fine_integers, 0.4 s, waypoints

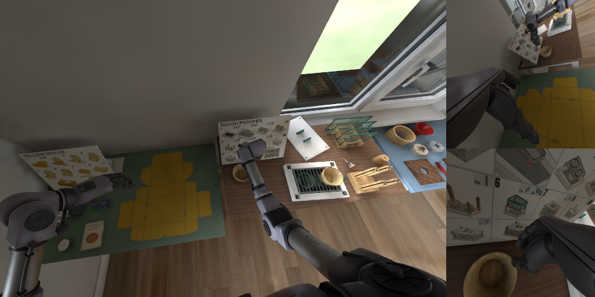R 500 -270 971, -25 28 -92, 62 -68 -38, 22, tips 15 28 125, 22 65 125, 5 65 126, -11 40 66, -27 37 59. L 435 339 1214, 0 0 -100, -50 87 0, 96, tips 15 12 123, 26 -105 124, 5 -106 125, -16 -106 122, -40 -102 103. Base. Head -17 63. Camera 220 -19 1802, 43 -13 -89, -30 -95 0
50042,-27038,97096,-25827,-9980,1924,2209,1518,2835,12453,2211,6546,12523,500,6540,12566,-1128,3981,6607,-2701,3743,5901,43528,33940,121405,-8097,30343,11,9600,1504,1200,12308,2592,-10546,12442,500,-10623,12529,-1612,-10633,12169,-3973,-10204,10317,0,0,0,-3012,10999

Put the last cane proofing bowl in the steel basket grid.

49930,-25717,94756,-26044,-9553,1902,2175,1530,2815,12451,2241,6546,12548,500,6546,12563,-1132,3981,6617,-2736,3763,5870,43520,33910,121398,-8100,30346,-20,9600,1500,1194,12310,2592,-10540,12445,500,-10616,12531,-1611,-10632,12169,-3972,-10201,10319,-5,9,0,-2982,11000
